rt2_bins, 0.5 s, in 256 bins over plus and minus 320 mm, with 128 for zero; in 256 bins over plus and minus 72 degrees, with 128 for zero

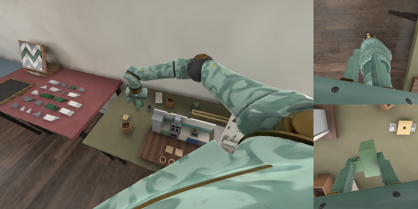R 518 -118 169, 0 0 -100, 51 86 0, 39. L 308 425 304, -1 0 -100, 50 -86 -1, 20. Base. Head -26 50. Camera 98 -34 668, 57 -28 -77, -44 -90 0

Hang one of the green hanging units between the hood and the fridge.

0 100 108 164 128 128 207 182 128 128 128 128 128 128 209 128 128 128 128 128
